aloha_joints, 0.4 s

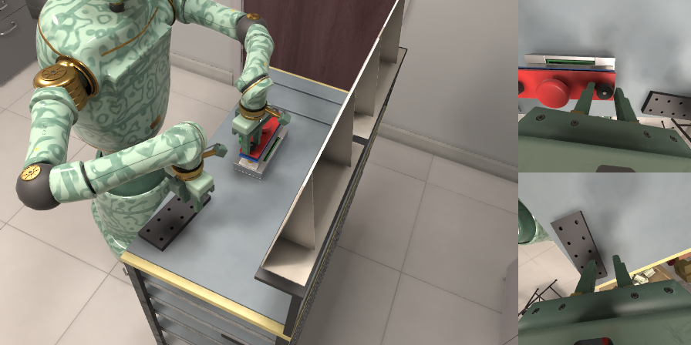R joints 106 60 -83 107 -128 124 -70, 484 -308 129, 0 0 -100, 97 -26 0, 30. L joints 103 -4 -81 66 130 -122 -79, 525 -66 117, 0 0 -100, -20 -98 0, 36. Torso joints 251. Base. Camera 845 -808 984, -23 59 -77, 91 42 4
[1.797, -0.068, -1.412, 1.155, 2.271, -2.138, -1.379, 0.33, 1.846, 1.052, -1.447, 1.871, -2.228, 2.157, -1.228, 0.28, 0.251, 0.000, 0.000, 0.000]

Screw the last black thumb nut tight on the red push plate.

[1.915, -0.062, -1.592, 1.147, 2.351, -1.953, -0.555, 0.33, 1.845, 1.052, -1.448, 1.870, -2.228, 2.156, -1.228, 0.28, 0.251, 0.000, 0.000, 0.000]
